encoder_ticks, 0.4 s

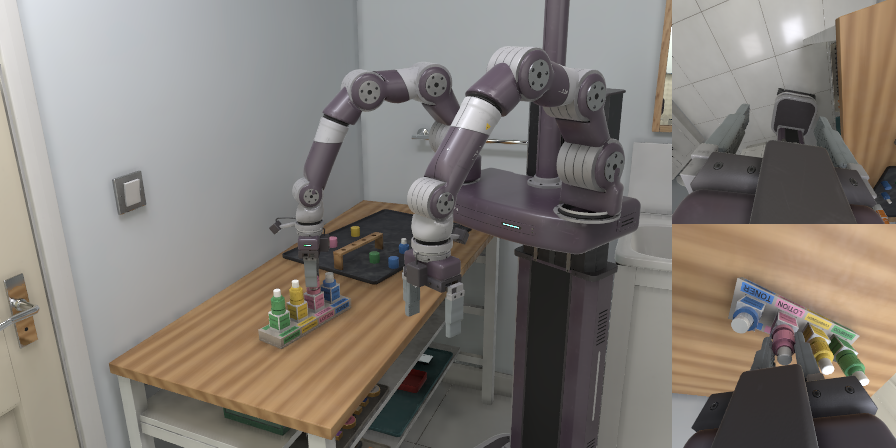R joints 19 27 52 75 0 25 -159, 429 -314 111, 1 0 -100, 64 77 1, 31. L joints -2 25 34 81 0 40 2, 483 172 212, 0 0 -100, 0 -100 0, 94. Torso joints 803. Base. Camera 1182 909 742, -53 -78 -32, -82 58 -5
2261,2358,2635,2905,2050,2330,239,31,2023,2335,2430,2975,2047,2500,2074,94,803,0,0,2048

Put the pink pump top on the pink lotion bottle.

2260,2363,2636,2904,2045,2323,353,21,2022,2336,2430,2974,2047,2501,2075,94,803,0,0,2048
